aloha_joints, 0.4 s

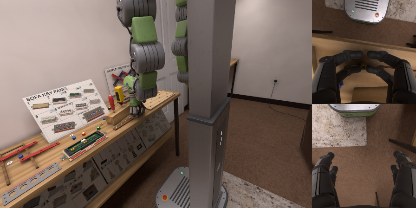R joints 101 -20 18 68 160 77 57, 67 -425 689, -1 0 -100, 100 -1 -1, 126, tips 18 -74 147, 18 74 147, -18 74 147, -18 -74 147. L joints -28 -16 38 69 145 115 88, 406 26 829, -10 -1 -99, -13 99 0, 6, tips 18 13 130, 18 -9 129, -18 -13 130, -18 12 130. Torso joints 840. Base. Camera -275 609 1330, 60 -68 -43, -78 -62 -9
[-0.491, -0.282, 0.664, 1.200, 2.523, 2.001, 1.531, 0.05, 0.018, 0.013, 0.130, 0.018, -0.009, 0.129, -0.018, -0.013, 0.130, -0.018, 0.012, 0.130, 1.768, -0.357, 0.310, 1.183, 2.796, 1.344, 0.987, 1.00, 0.018, -0.074, 0.147, 0.018, 0.074, 0.147, -0.018, 0.074, 0.147, -0.018, -0.074, 0.147, 0.840, 0.000, 0.000, 0.000]

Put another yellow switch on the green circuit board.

[-0.414, -0.418, 0.835, 1.265, 2.447, 2.148, 1.461, 0.05, 0.018, 0.013, 0.130, 0.018, -0.009, 0.129, -0.018, -0.010, 0.129, -0.018, 0.010, 0.129, 1.771, -0.338, 0.269, 1.209, 2.796, 1.349, 0.982, 1.00, 0.018, -0.074, 0.147, 0.018, 0.074, 0.147, -0.018, 0.074, 0.147, -0.018, -0.074, 0.147, 0.841, 0.000, 0.000, 0.000]
